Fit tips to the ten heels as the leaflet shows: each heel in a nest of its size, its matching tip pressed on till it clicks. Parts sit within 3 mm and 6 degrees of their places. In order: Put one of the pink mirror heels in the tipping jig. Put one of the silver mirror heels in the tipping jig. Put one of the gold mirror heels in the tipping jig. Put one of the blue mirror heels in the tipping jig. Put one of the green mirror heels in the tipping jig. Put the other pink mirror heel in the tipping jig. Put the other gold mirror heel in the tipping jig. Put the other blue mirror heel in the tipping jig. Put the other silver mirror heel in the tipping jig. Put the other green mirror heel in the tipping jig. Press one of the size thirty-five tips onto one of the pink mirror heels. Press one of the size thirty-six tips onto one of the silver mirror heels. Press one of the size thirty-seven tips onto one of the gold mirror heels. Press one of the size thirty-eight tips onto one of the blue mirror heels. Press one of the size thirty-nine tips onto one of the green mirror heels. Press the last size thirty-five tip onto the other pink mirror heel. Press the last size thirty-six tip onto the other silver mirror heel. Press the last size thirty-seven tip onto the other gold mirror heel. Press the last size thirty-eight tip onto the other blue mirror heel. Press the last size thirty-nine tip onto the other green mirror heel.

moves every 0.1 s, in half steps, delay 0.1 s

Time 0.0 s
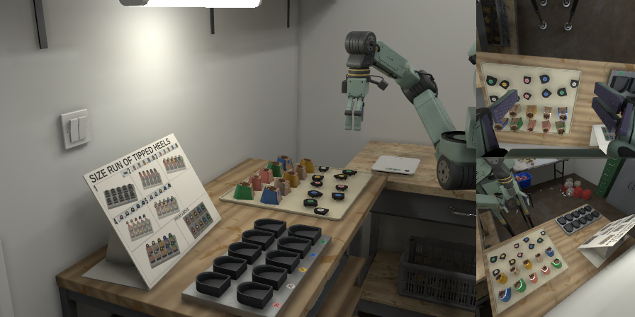C518 R592591604500600500460500408120e656570653

hold
B502502499
B506508498
B512516496
B518524493
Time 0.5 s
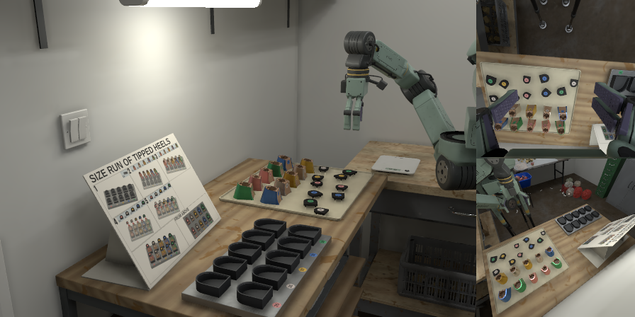C518 R590590604500600500460500408120e655570653

B523531491
B526535490
B529538489
B530539489
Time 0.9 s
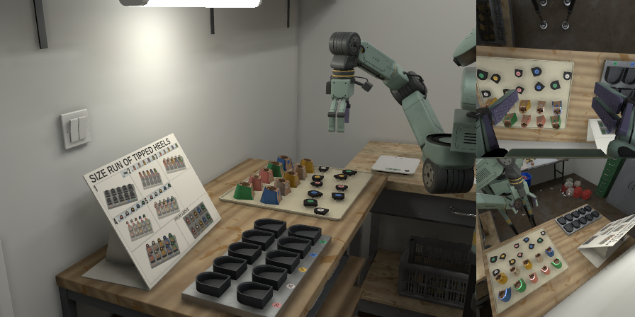C518 R577590599500600500458500409120e645570647

B530539489
B529538489
B525533490
B521528492
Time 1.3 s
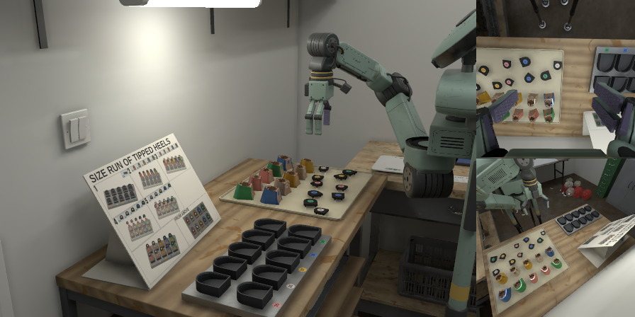C518 R561591594500600500455500411120e630570639

B516521494
B510513496
hold
hold
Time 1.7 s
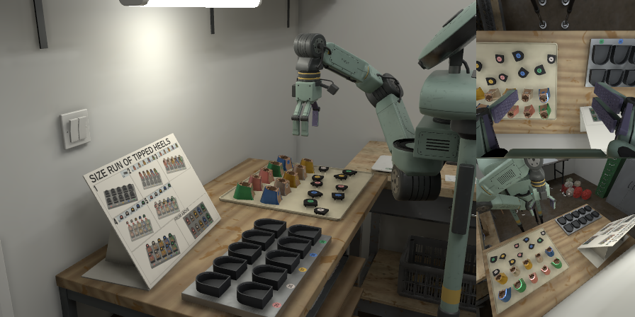C518 R553591591500600500453500412120e621570635

hold
hold
hold
R495510518
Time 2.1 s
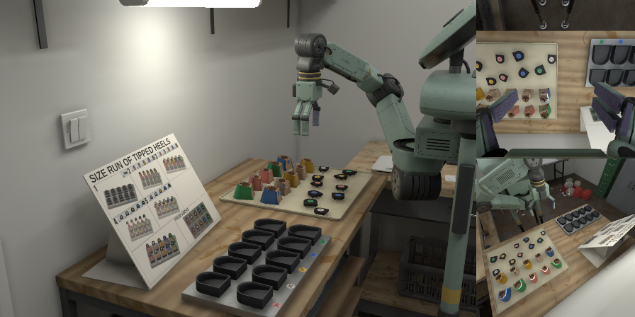C518 R553591592500600500453500412120e621570635

R489520541
R480534568501502504500
R473542587504502505460
R469550601504502507460e515546525
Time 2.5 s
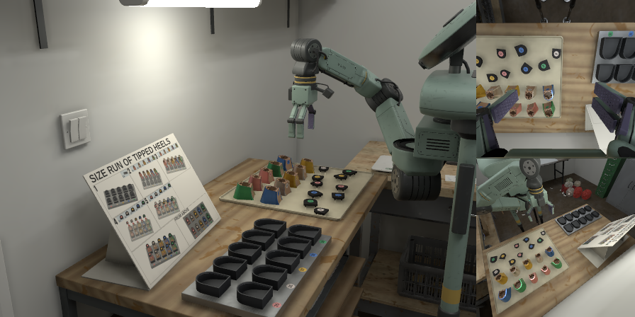C518 R550596601499600500453500412120e622575638

R466554606504502507460e521540521
R467554609505502509460e532522510
R468554611507502508460e529520508
R466554612507504508460e516530512
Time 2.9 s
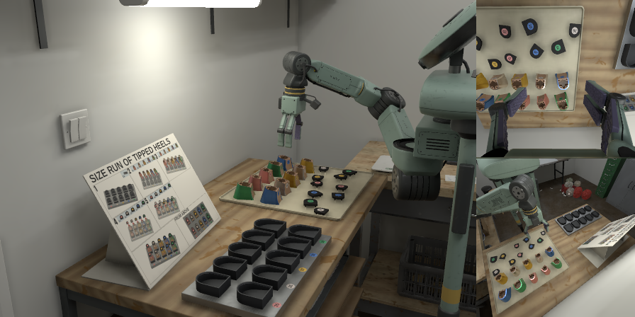C518 R543607623494600503452499412094e626583642

R465554610507504508466
R464556614507502510500
R467554609507502510500
R467558608507502508500
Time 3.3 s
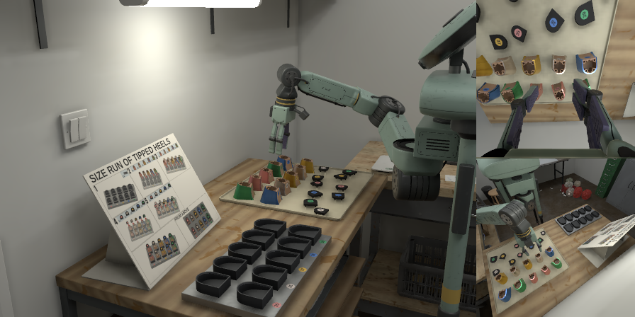C518 R537618647488599506450500413057e627590645

R468560599507502508500
R473564585504502507500
R481562564504502505500
R488552539
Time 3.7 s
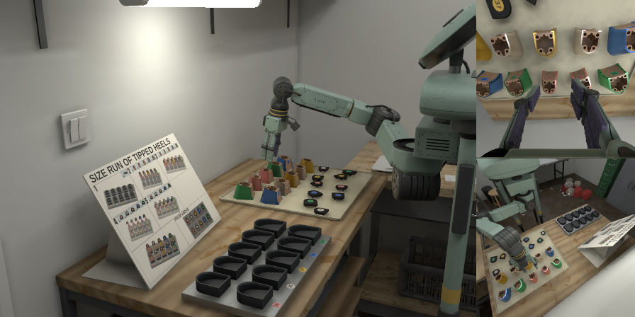C518 R531631665484598509449499414055e625598648

R493538519
R497522505
hold
hold
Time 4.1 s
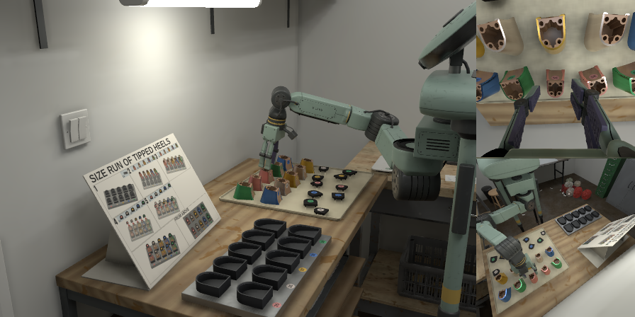C518 R530638669484598510448500414055e625603649

hold
hold
R499512502
R495526504
R495536504
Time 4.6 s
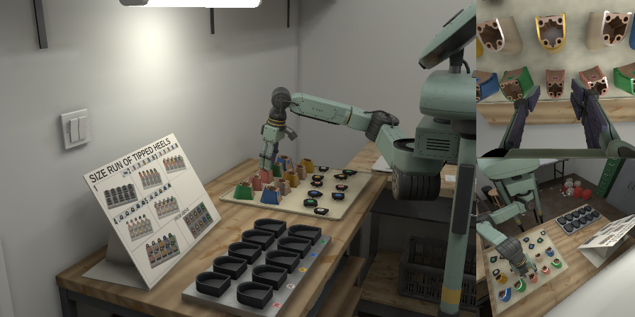C518 R530639669484598510448500414055e625603649

R495534504500500500489
R497526503
R496518501
hold
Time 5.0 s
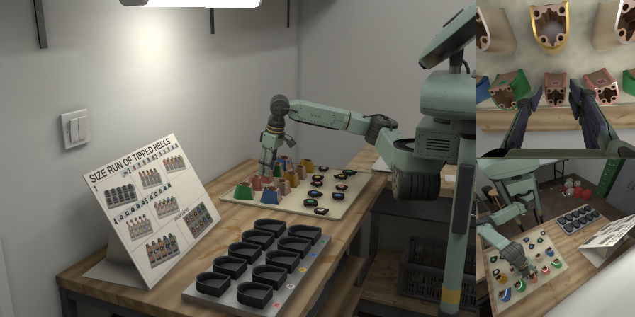C518 R529646670484598510448500414045e625607649

R500502500
R500500500501500502482
hold
R500500500500500500500
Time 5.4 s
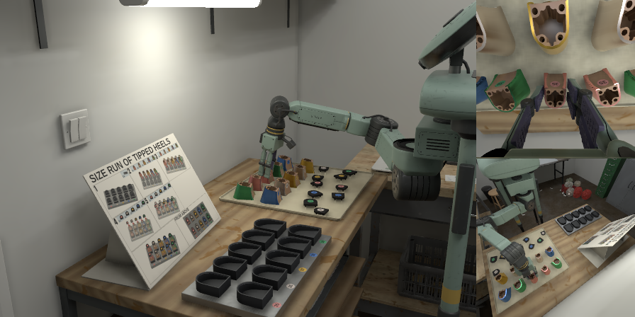C518 R528646670483598510448500414038e625607649

hold
hold
hold
hold
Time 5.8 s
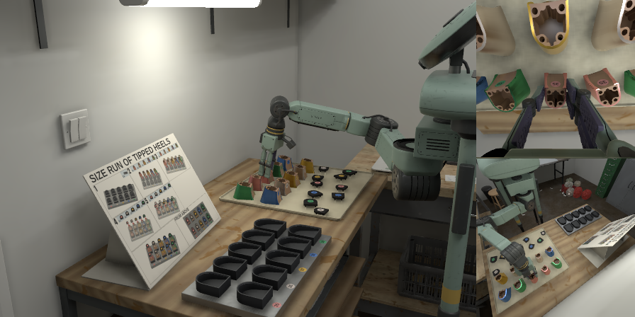C518 R528646670483598510448500414037e625607649

hold
R500476500
R499448496
R495418476
R487412449
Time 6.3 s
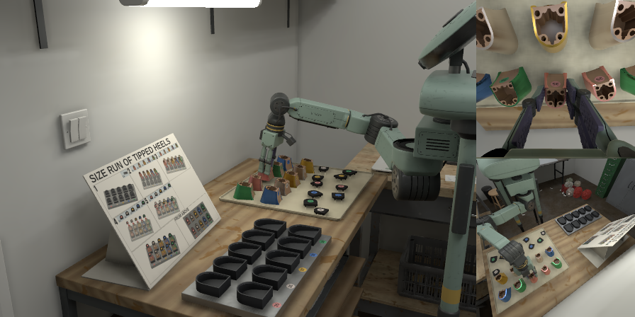C518 R528641670483598510448500414037e625605649

R479432412499498498500
R472462381499498496500
R468488368496498495500
R468496361
